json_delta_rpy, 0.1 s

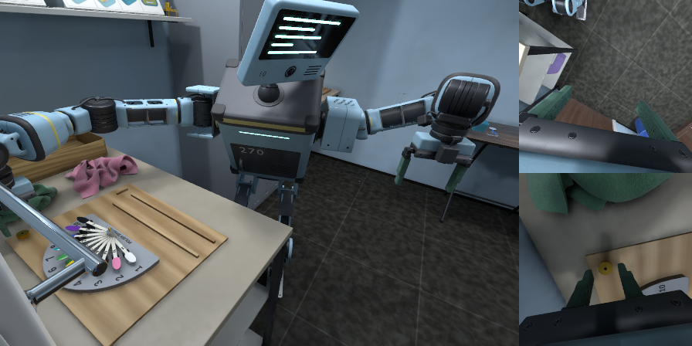R 599 -568 47, -1 0 -100, -92 38 1, 42. L 391 436 231, 0 0 -100, 0 100 0, 110. Base. Camera 1006 107 548, -86 -12 -50, -17 98 7

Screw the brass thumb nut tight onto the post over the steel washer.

{"right": {"position": {"x": 0.1, "y": 0.2, "z": -3.4}}}
